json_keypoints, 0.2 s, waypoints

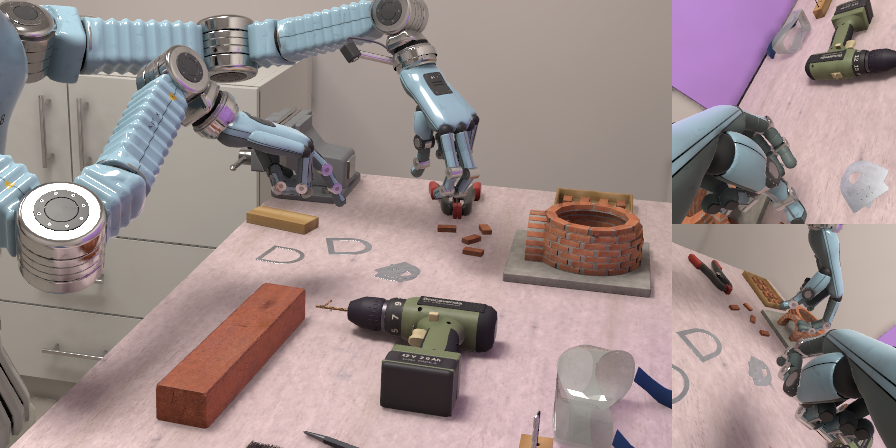R 531 116 902, 0 0 -100, 83 56 0, 0, tips 34 119 85, 32 167 127, 6 63 69, -10 58 62, -21 57 57. L 700 265 914, -21 17 -96, -75 60 27, 45, tips 16 -58 128, 26 -119 127, 7 -120 127, -10 -63 72, -21 -61 63. Camera 933 -1275 1373, -22 92 -32, 97 24 2
{"right": {"points": [530.9, 115.4, 1021.8, 522.9, 110.3, 901.7, 539.5, 121.5, 901.8], "thumb": [34.3, 118.8, 85.3], "index": [32.0, 166.9, 127.2], "middle": [5.7, 62.8, 68.7], "ring": [-9.5, 58.4, 62.5], "little": [-21.2, 57.1, 57.1]}, "left": {"points": [724.5, 244.3, 1029.6, 675.4, 284.6, 922.7, 724.0, 245.5, 905.3], "thumb": [16.0, -58.2, 127.7], "index": [25.8, -119.2, 127.1], "middle": [6.9, -119.7, 126.8], "ring": [-9.8, -62.9, 71.5], "little": [-20.9, -60.6, 62.7]}}

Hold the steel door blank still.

{"done": true}
